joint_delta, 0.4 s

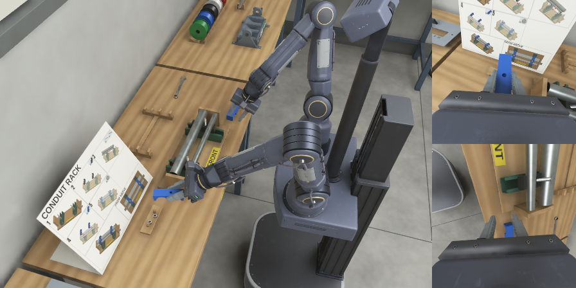R joints 3 10 22 133 122 -35 -21, 379 -169 106, 38 -2 -93, 92 -12 38, 37. L joints 13 12 6 128 38 -26 129, 507 310 150, 80 18 -58, 22 -97 -1, 30. Torso joints 507. Base. Camera 193 1067 1245, 15 -67 -73, -97 -23 1

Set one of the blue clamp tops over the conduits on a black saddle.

R664542466356738389104500 L439483569595479458527495 B500500500
